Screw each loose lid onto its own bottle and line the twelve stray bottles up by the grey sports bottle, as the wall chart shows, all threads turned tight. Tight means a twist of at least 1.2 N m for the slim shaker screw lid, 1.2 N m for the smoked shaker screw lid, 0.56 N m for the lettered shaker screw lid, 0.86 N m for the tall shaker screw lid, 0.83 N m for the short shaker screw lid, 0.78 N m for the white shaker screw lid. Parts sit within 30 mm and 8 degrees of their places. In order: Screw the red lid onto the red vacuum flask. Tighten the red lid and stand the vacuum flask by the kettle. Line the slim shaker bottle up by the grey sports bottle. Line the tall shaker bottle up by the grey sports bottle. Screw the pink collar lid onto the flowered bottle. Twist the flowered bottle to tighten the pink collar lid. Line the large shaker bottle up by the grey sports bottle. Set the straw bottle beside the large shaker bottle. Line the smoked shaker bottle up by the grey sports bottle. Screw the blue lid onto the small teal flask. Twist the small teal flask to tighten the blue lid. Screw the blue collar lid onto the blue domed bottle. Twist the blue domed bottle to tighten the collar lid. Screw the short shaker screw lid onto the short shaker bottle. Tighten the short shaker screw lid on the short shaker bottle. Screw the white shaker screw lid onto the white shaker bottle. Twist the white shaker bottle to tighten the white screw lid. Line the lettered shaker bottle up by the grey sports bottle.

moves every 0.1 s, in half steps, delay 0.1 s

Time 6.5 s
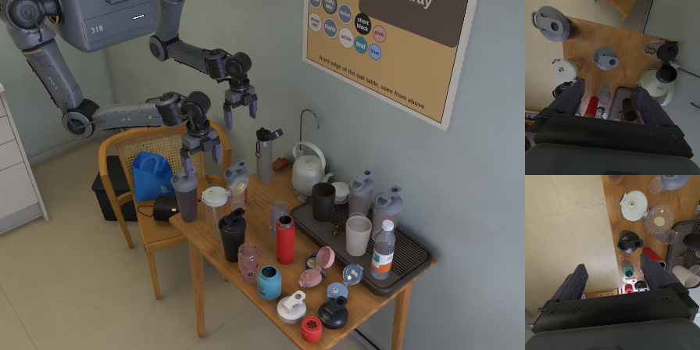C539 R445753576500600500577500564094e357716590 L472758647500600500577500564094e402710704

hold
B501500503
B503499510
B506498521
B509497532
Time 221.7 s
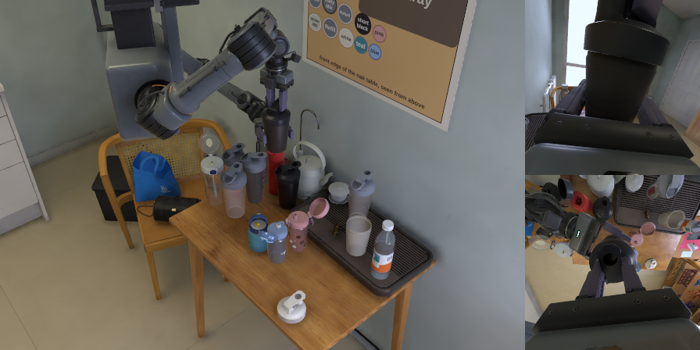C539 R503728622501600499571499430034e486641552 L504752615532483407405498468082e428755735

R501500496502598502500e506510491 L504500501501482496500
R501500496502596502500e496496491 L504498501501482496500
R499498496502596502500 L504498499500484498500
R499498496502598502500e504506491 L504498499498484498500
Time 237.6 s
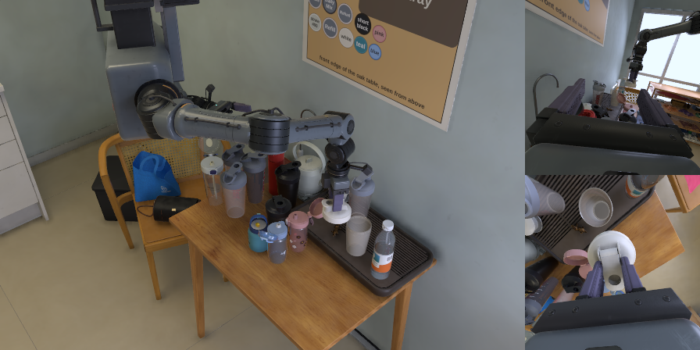C539 R547784567500600500517500401034e497685522 L472765670582483445445500417094e379730758

R525514505506500501500
R547526509514500501500
R565536513522500502500
R573542515528500504500
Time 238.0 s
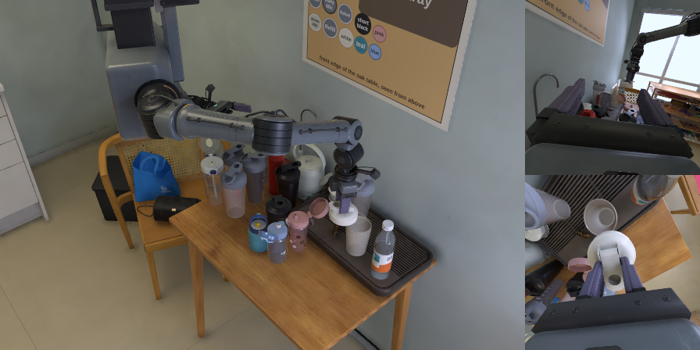C539 R557790569498599511517511402034e500690527 L471765670582483446445500417094e379730758

R573542515528502504500
R555542511518502502500
R531542508508500500500
R513534505
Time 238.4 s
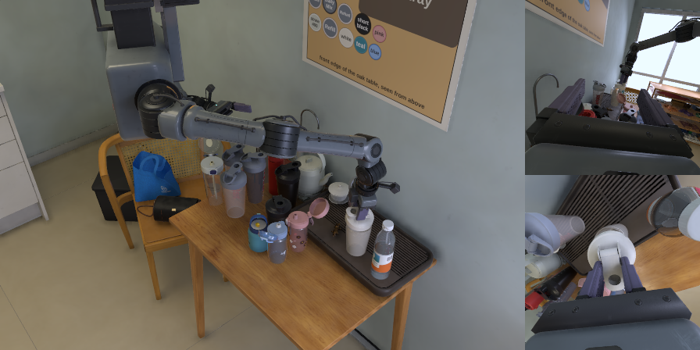C539 R568799572495597525516525405034e504700538 L472765670582483446445500417094e379730758

R504524501
R502512500
R500508502
R499506506
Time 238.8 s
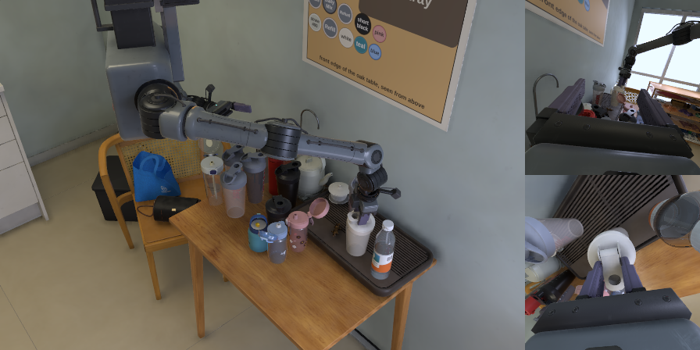C539 R569803572496597525516525405034e504703539 L472765670582483446445500417094e379730758

R498504510
R499502514
R499500516
R497502514490500498500
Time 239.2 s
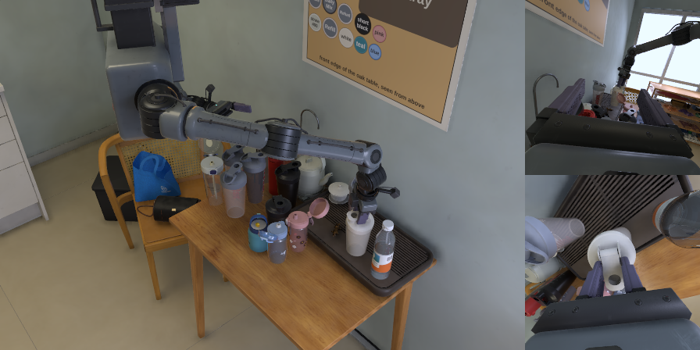C539 R568804575496597525516525405034e504703541 L472765670582483446445500417094e379730758

R498506512478500496500
R498508512472500496500
R500508510472500496500
R499508506478500496500
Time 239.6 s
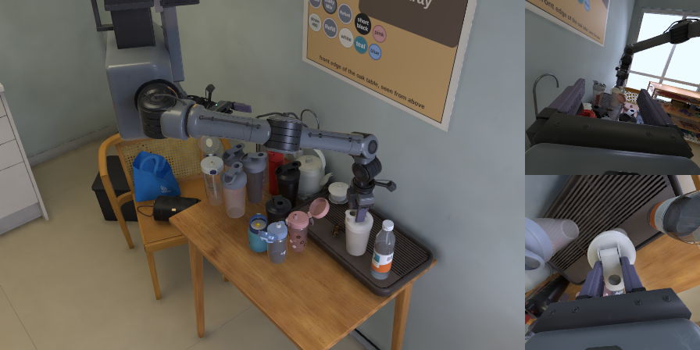C539 R568805577498600509517509402034e505702546 L472765670582483446445500417094e379730758

R500506502486500497500
R500504500
R500502500498500500500
hold
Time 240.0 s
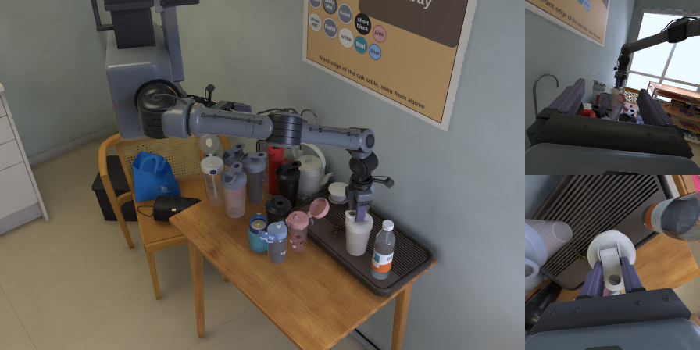C539 R568806577500600500517500401034e506703551 L472765670582483446445500417094e379730758

hold
R500508498
R501516496
R500518498
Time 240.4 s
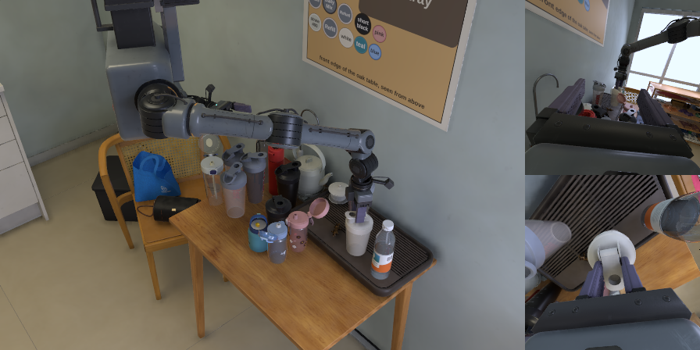C539 R568807577500600500517500401034e506703551 L472765670582483446445500417094e379730758

R500518500500502500500
R498520502500518500500
R497520504500540498500
R495520503498564500500
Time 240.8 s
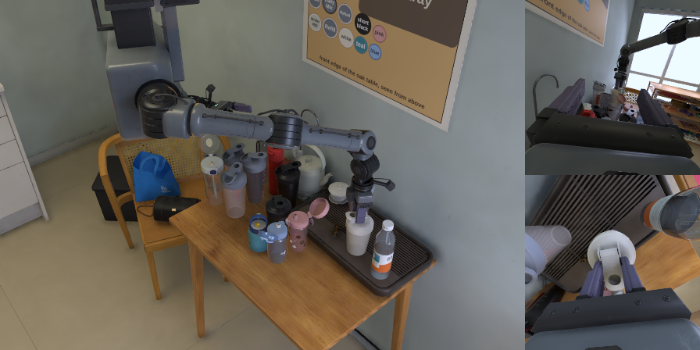C539 R569807577500600500507500400034e506704553 L472765670582483446445500417094e379730758

R495520503500584500500
R495520503500592500500
R497520504500592500500
R497520504498592500500
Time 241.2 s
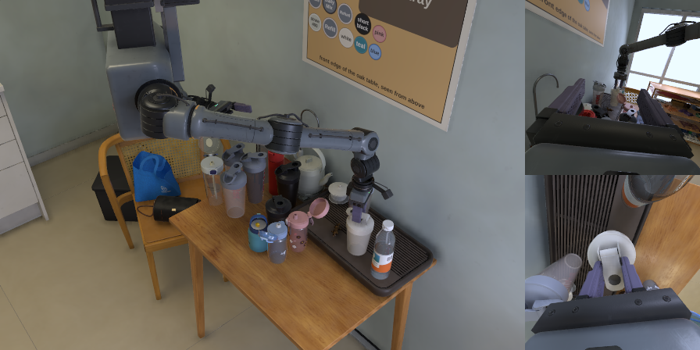C539 R569808579500600500441500420034e506709554 L472765670582483446445500417094e379730758

R498520502500594500500
R500520500500594500500
R500520500500592500500
R500520498498592500500
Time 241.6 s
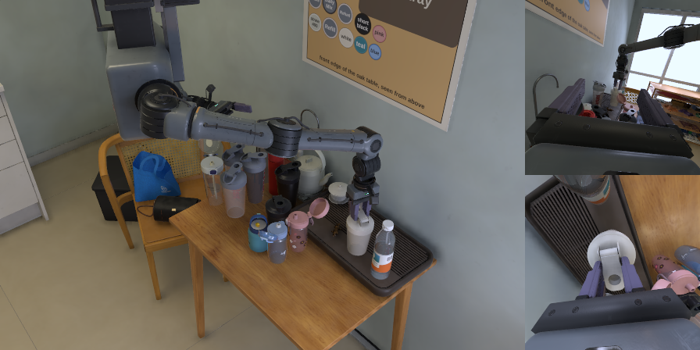C539 R570808579500600500403500476034e505713557 L472765670582483446445500417094e379730758

R499520496498590500500
R499520496498574500500
R497520495498554500500
R495520497498530500500
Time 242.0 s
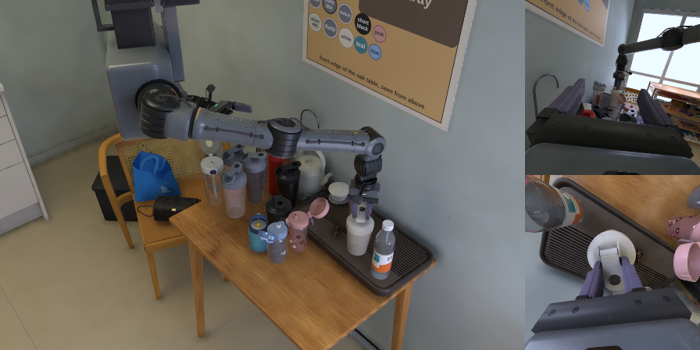C539 R571808579500600500404500527034e505715561 L472765670582483446445500417094e379730758

hold
hold
R493508496
R493496496498500500500
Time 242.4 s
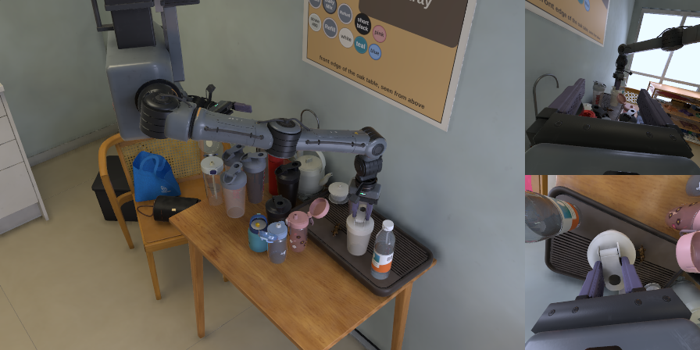C539 R571808579500600500406500534034e505716560 L472765670582483445445500417094e379730758

R495472497498494500500e504478470
R500446502500482500500e507454467
R500424502500454500500e506430460
R493412505500428500500e507408463
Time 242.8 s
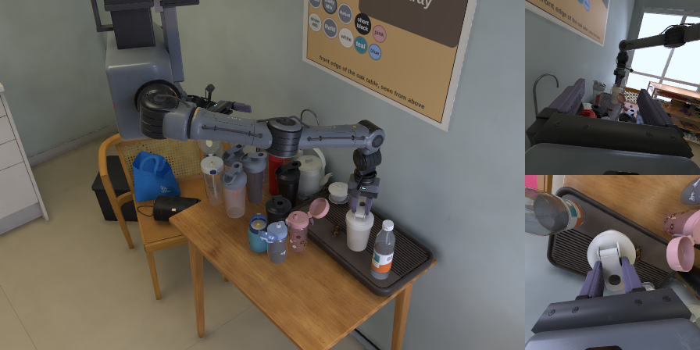C539 R570798579501600500401501517034e506706552 L472765670582483445445500417094e379730758

R482406509500414502500e500408467
R475408513500408502500e494416468
R470410518500406500500e491418476
R465414523500406500500e487416483
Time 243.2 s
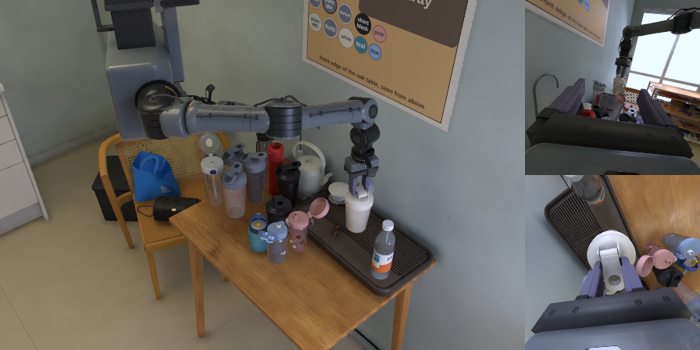C539 R565777582501600500413500450034e505687545 L471765670582483445445500417094e379730758

R457418530500404502500e484422489
R451424533500404502500e482434488
R446430536500406500500e480438488
R443436538500406502500
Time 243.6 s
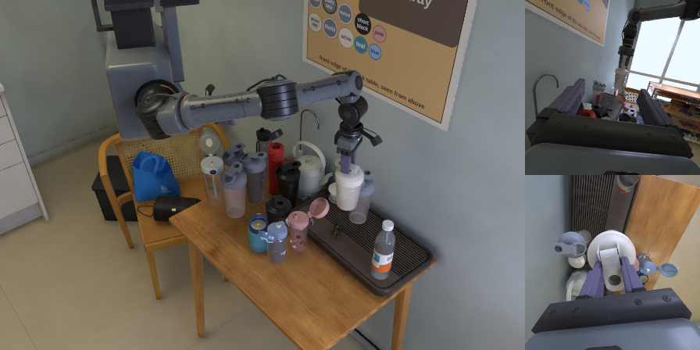C539 R556762588500600500461500408034e502674543 L472765670582483445445500417094e379730758

R441442539500406502500
R436446542502404502500 L502500500
R434450542502404500500 L507500493502504500500
R432452542500406500500e477450504 L519498487504508503500
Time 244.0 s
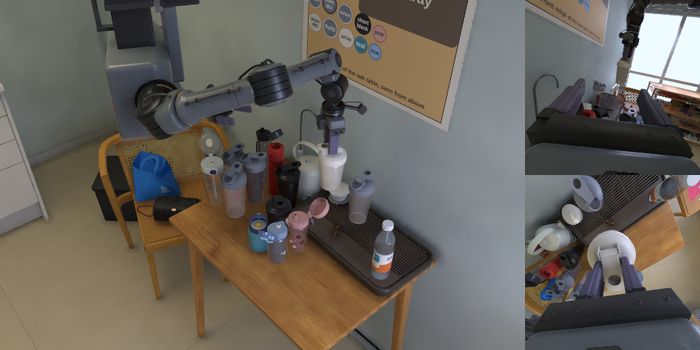C539 R542749597500600500532500405034e497663541 L472765669582483445444500417094e379730758

R432456542500406500500e476450509 L535494477505516505500
R431458541500404502500 L550490463507528507500
R431460541500406502500 L563488451509542508500
R430462543500406500500 L568488444511554508500
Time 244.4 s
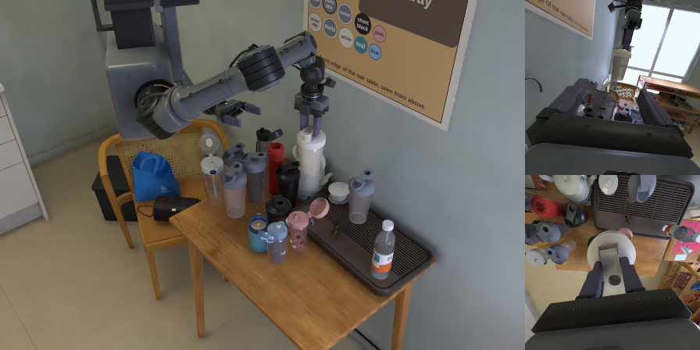C539 R525739607500600500591500459034e491650543 L483763661569490428428501431094e388731759

R430466543500404500500 L567486442507560507500
R430466543502404502500e476460520 L561484441501560504500
R437468540500406502500e473462521 L556480436496560501500
R446472536500408500500e480470520 L551478427490558498500
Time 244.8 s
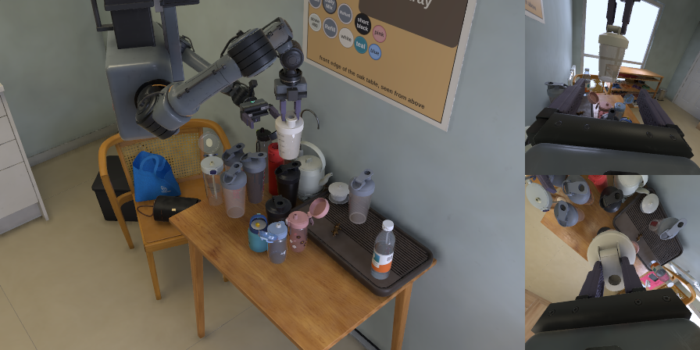C539 R511732615500600500597500522034e487644546 L495760650536493407407500464094e403738756

R462480527500418500500e489484514 L533476415486548497500
R478486518502432502500 L517476405488536498500
R488496508502452502500 L504482407494520499500
R499498504500474500500 L500486416498506500500
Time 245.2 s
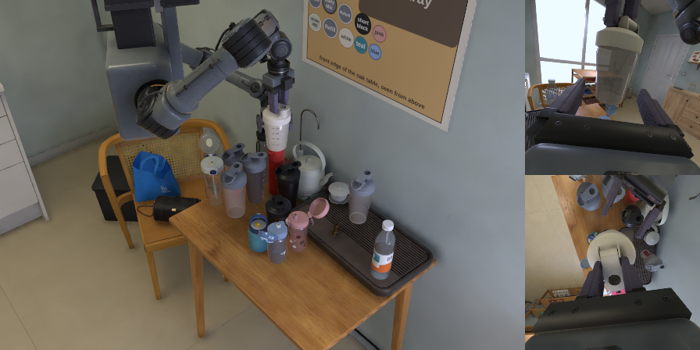C539 R503728620500600500567500574034e483639549 L502754629502483401400500497094e433747740

R500500502500488500500 L499490433
R500500500 L501492445
L500492459
L499494473
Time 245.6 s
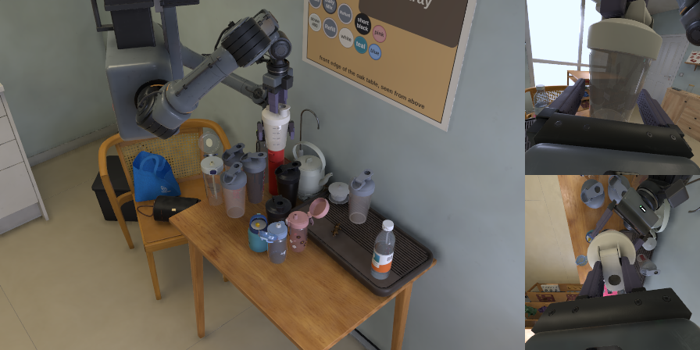C539 R503728620500600500563500578034e483639549 L502752616502483401400500498094e438750733

L500498488
hold
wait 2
L500500502500500500460
L500500500500500500460
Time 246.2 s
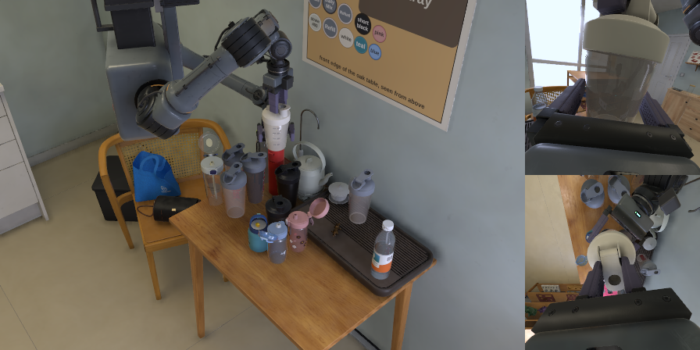C539 R503728620500600500563500578034e483639549 L502752614503483401400500497094e439751732

L500500500500500500460
hold
L500500500500500500460
L500500500500500500490
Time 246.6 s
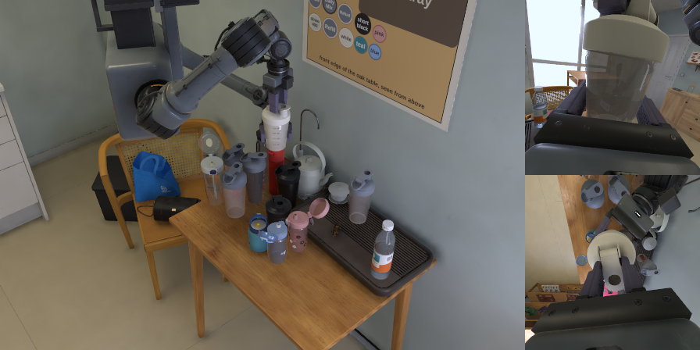C539 R503728620500600500563500578034e483639549 L502752614503483401400500497078e439751732

R500500500500510500500 L500500500500498500490
R500500500500528500500 L502500500500496500490
R498498498500554500500 L502500500500490500500
R496498497500580500500 L504500499500486500500
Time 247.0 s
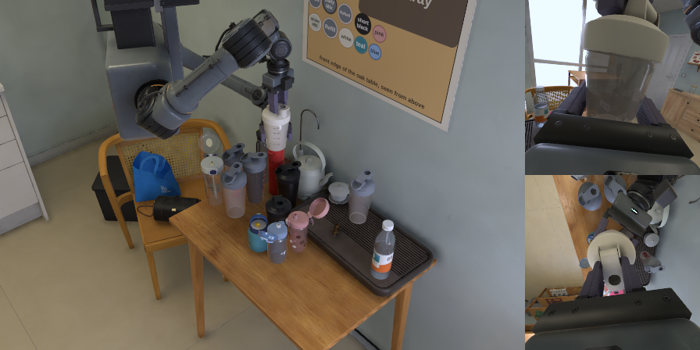C539 R503728620500600500574500567034e484639549 L502752614505483402400500495077e438751733

R494500499500594500500e509512494 L504500499500484500500
R494500499500598498500 L504500501500482500500
R492500500500600498500e503504495 L504500501500482500500
R494500501500600498500e494494499 L504500501500482500500
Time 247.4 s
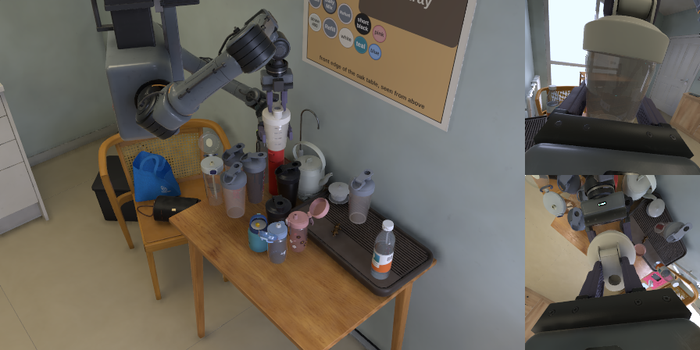C539 R502729619500600499600500493034e486642548 L503752614518484403402500481077e432754734

R495498503500598498500 L506498501498482500500
R495498505502598498500e507508497 L504498501500482500500
R495498505502600498500e498496500 L504498501500482500500
R497500505502600498500e495494503 L504500499500482500500
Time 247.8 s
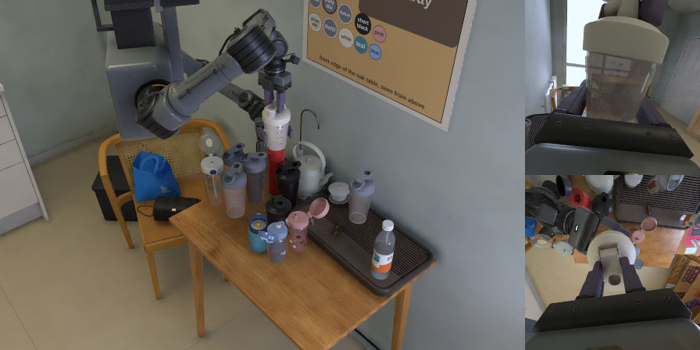C539 R500728620500600499568500427034e486642548 L504751615531484406405500468077e427756734

R497500505500598498500 L504500499500482500500
R498500508500598498500e504504503 L504498501500482500500
R500500508502600498500e495494505 L504500501500482500500
R500500508502600498500e499498504 L504498501500482500500
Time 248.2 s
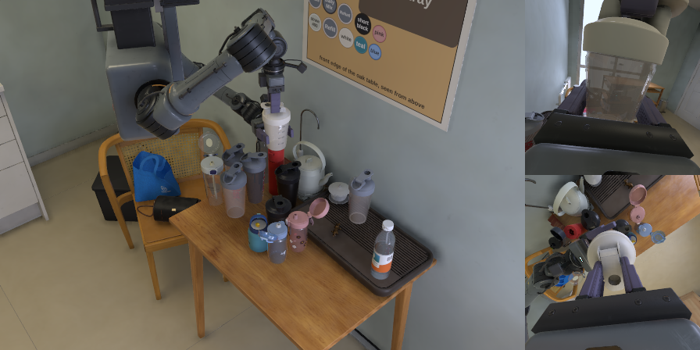C539 R500728621500600499500499400034e486641550 L505751615544483412410500456077e423759733

R503498507500598498500e505506503 L504498501500484500500
R505500507502598498500e499498504 L504498501500484500500
R505500505502600498500 L504500501500482500500
R505500505500600498500e505506503 L502498500498482500500
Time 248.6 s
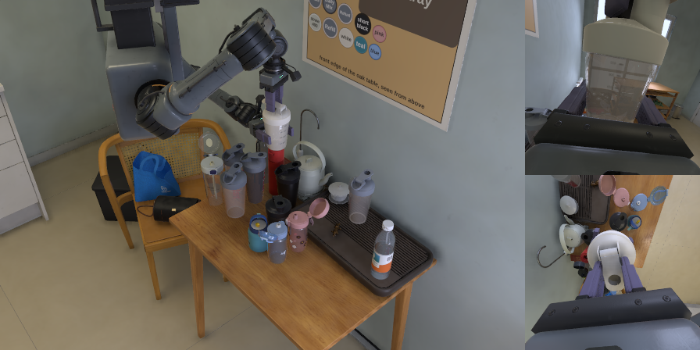C539 R500728623500600499431499427034e487642551 L506751615555483418417500444077e419762731

R507500504500588498500e500502502 L502500502498484500500
R507498504502572498500e492492500 L504498503500486500500
R506498501502552498500e494492499 L504498503500486498500
R504500501500530498500
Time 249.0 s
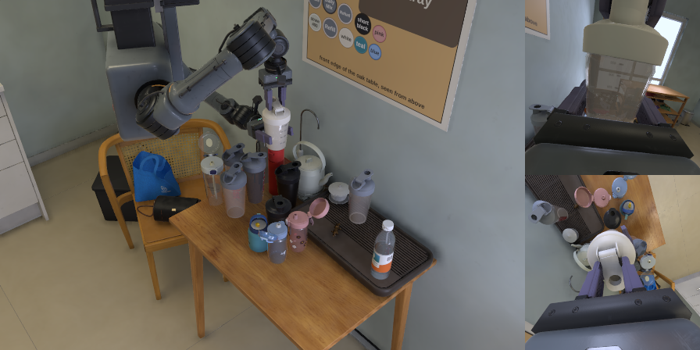C539 R501728623499600500405499468034e486641552 L506751616560483422420499439077e417764730

hold
hold
hold
L502500500502490498517
hold
